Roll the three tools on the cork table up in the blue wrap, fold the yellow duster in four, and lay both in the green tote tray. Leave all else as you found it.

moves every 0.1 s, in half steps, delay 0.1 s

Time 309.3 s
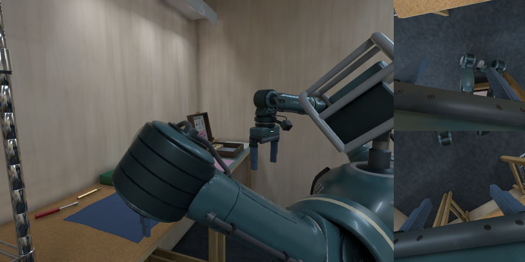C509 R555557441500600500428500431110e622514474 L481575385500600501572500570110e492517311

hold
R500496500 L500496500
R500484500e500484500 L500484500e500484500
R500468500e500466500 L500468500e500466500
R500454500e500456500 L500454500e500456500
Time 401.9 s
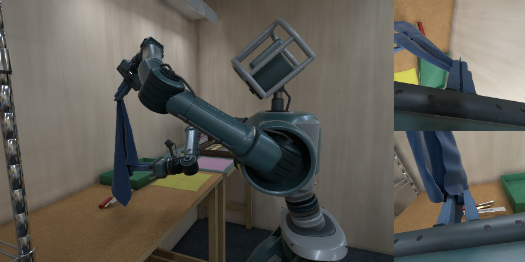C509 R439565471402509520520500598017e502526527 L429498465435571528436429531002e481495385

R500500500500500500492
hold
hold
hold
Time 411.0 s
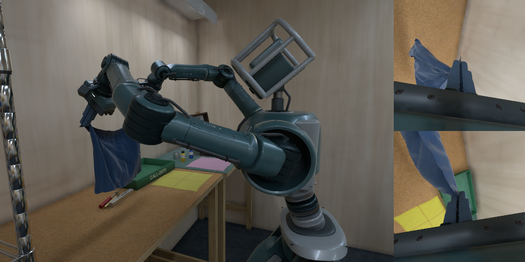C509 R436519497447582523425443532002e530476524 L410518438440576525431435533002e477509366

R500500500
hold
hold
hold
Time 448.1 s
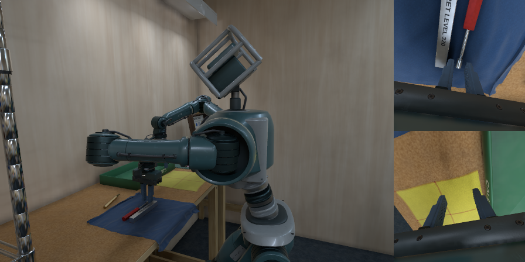C509 R455584530500600500408500539050e508509579 L447603479495600502408494540021e438531405

L417458523499482496510
L397478533499476496500
L386490535499474496506
L384494537498474498500
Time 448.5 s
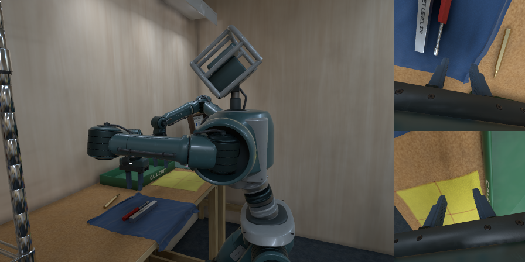C509 R455584530500600500408500539050e508509579 L431591483497600501404497528039e438528408

L402508530498478498500
L431530518498484500500
L460540506500490500500
L484536501
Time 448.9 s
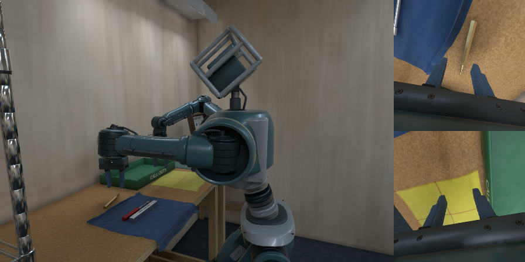C509 R455584530500600500408500539050e508509579 L411593489500600500401501512045e440532420

L496522499500500502503
hold
L500502500
hold
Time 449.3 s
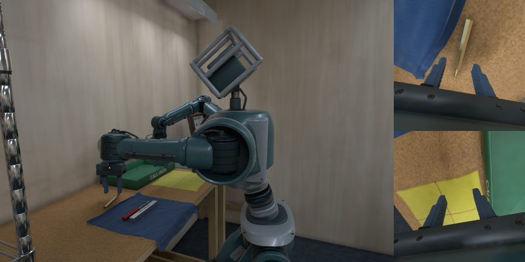C509 R455584530500600500408500539050e508509579 L409598489500600500401500510048e440535422

hold
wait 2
L499510485500500500475
L498522473
R500500500 L498528479
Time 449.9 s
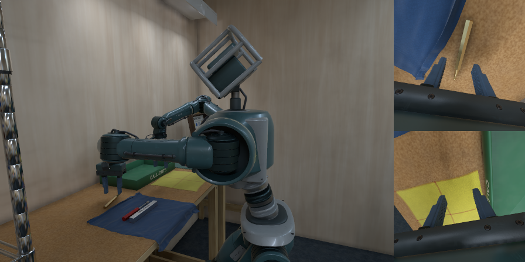C509 R455584530500600500408500539050e509509579 L409599488500600500401500510045e440535420

L499526494
L500526500
L500524500
L500516500
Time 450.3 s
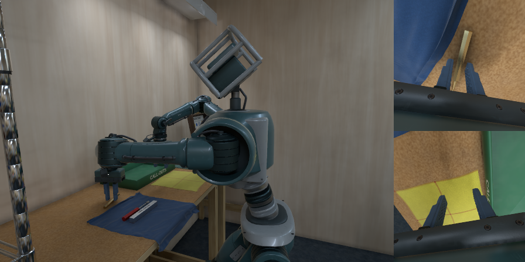C509 R455584530500600500408500539050e509509579 L408604485500600500401500510023e439538418

hold
hold
L500500500500498500489
hold
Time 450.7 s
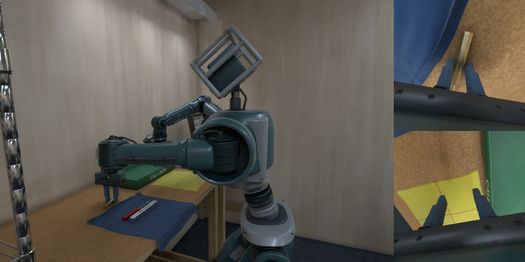C509 R455584530500600500408500539050e509509579 L408606485500600500401500510023e439539418

hold
hold
L500500500500502500493
L500500500500500500493
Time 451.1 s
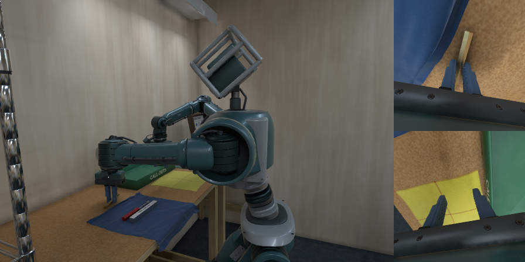C509 R455584530500600500408500539050e509509579 L408606485500600500400500510013e439539418

L500500500500500500493
hold
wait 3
L505470497
L512444492
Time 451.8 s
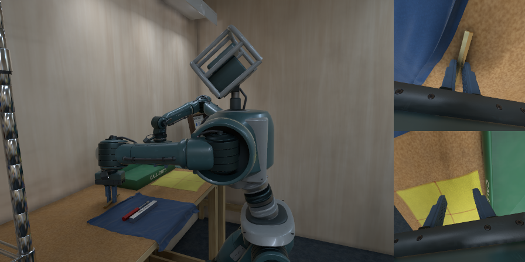C509 R455584530500600500408500539050e509509579 L409606485500600499400500510013e439539418

L527440479502508500500e494456460
L547456463500518498500
L571474444500526498500
L588490433500532500500
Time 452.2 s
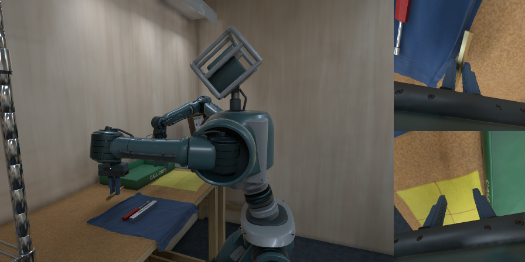C509 R455584530500600500408500539050e509509579 L416595480500600500402500519013e438531410

L586506434500530500500
L571520446498526498500
L544538468498516498500
L519552488
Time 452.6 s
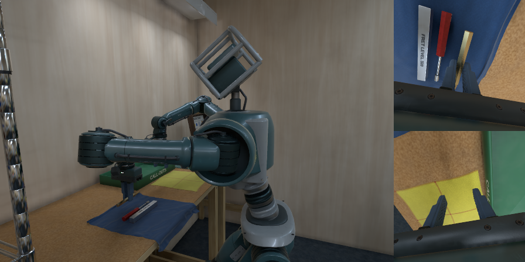C509 R455584530500600500408500539050e509509579 L432597467499600500408499538013e438529394

L505546497
L500530500
L500512500
hold
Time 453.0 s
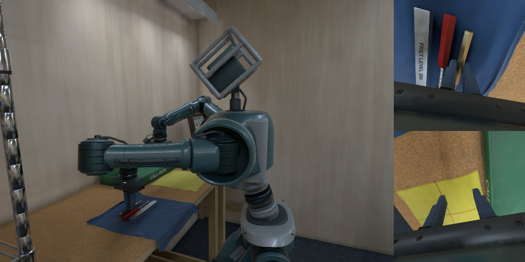C509 R455584530500600500408500539050e509509579 L433605466500600500408500539013e438534393

L500500500
hold
L500500500500500500510
L500500500500500500507
hold
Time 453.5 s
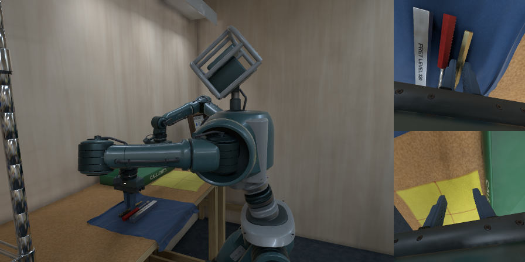C509 R455584530500600500408500539050e509509579 L434606466500600500408500539018e438534393

hold
L500496500
L500478500
L498456500500500500508
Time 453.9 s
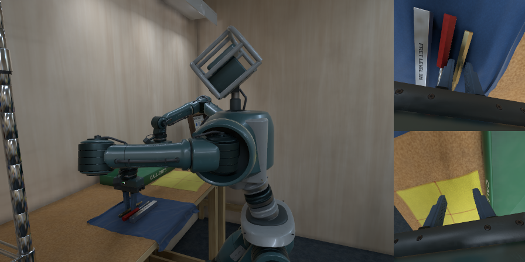C509 R455584530500600500408500539050e509509579 L434605466500600500408500539020e438534393

L495438497
R497500495 L486434491500500500510
R473506464 L466452476
R448512429498500502500 L447476462502500498507
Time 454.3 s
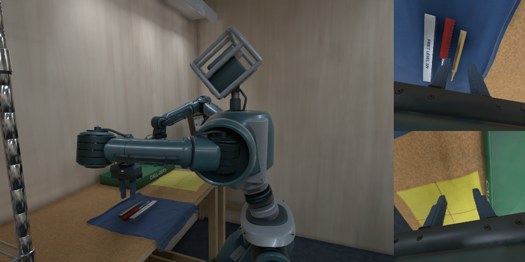C509 R454584529500600500408500539050e508509579 L431593465500600500408500539034e439529391

R434516408e412492434 L432490453
R429518403496500501500e412498424 L429496450502500498507
R429518403e417508421 L429496450502500498500
R432518408496500501500e426516423 L431496450504500499500
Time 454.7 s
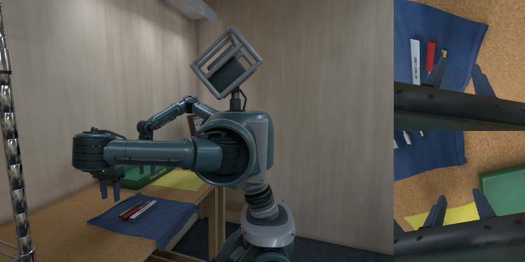C509 R440588510499600498408500539050e491508566 L417590455501600502408500539048e440528383

R450512430 L451496463
R470506459497500503500 L472498480
R487502483 L487498493
L496498499500500500503
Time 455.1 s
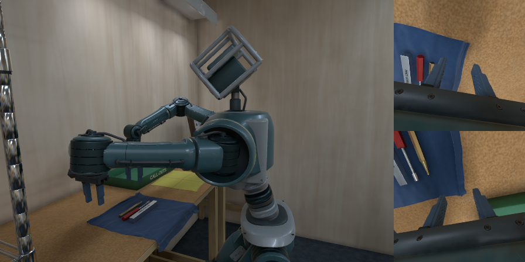C509 R430590497498600496408500539050e479511553 L408589448502600504408500539048e442529379

L500500500
hold
hold
hold
R500526500 L500526502
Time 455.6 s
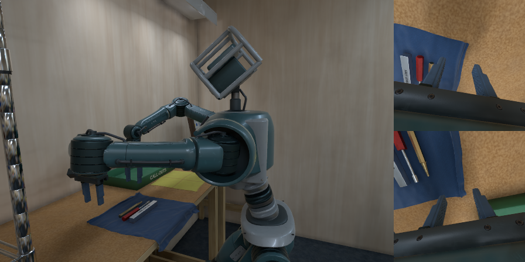C509 R430590497498600496408500539050e479511553 L408589448502600504408500539051e442529379

R502552500 L499550504
R502560500 L499560504
R502552498 L500554502e496520507
R502546498 L502546500e497516505
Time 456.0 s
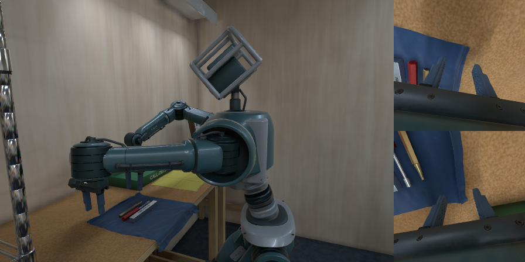C509 R431598497498600496408500539050e477515553 L407598449502600504408500539051e441533380

R500538500 L500538500e502512502
R500528500 L500528500
R500516500 L500516500
R500508500
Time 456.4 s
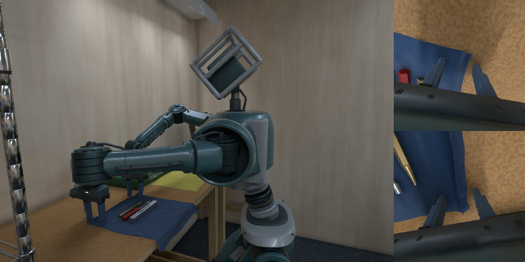C509 R431607496498600496408500539050e475520552 L407606449502600504408500539051e441536381

R500508500500500500490 L502508500500500500489
R504508499 L504508499
R507508497500500500481 L507508497500500500481
R506506499 L507508497
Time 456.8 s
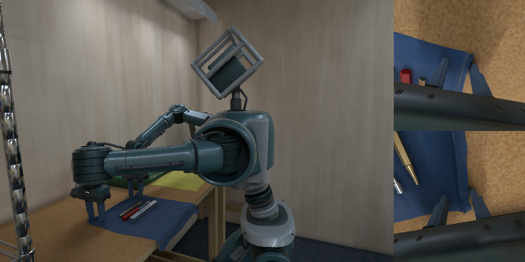C509 R432607496498600496408500539036e475520552 L408606448502600504408500539036e441536381

R506506499502500500490 L507508497502500500490
R509506498 L509508496502500500490
R507506497500500500490 L507508495500500500490
R509506496500500500490 L509508494500500500490
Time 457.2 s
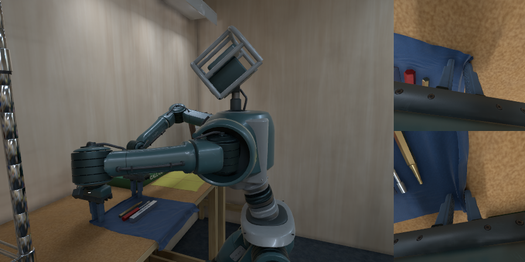C509 R434607495498600496408500539017e475519552 L410606448502600504408500539016e441536380

R507506497500500502494 L507508495500500500494
R509506496500500500494 L509508494500500500495
R509506498 L509508496
R509506498 L507508495
